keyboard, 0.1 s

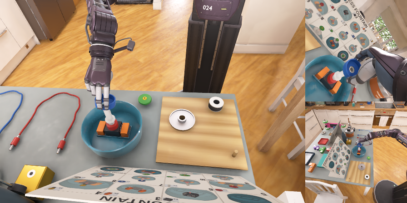R -159 402 354, -15 96 -24, 5 -24 -97, 51, tips 12 6 104, 20 70 105, 5 70 105, -8 35 48, -18 35 43. Base. Camera 1433, -5 76 65, 100 6 0

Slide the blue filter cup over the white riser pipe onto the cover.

> a1 s1 x14
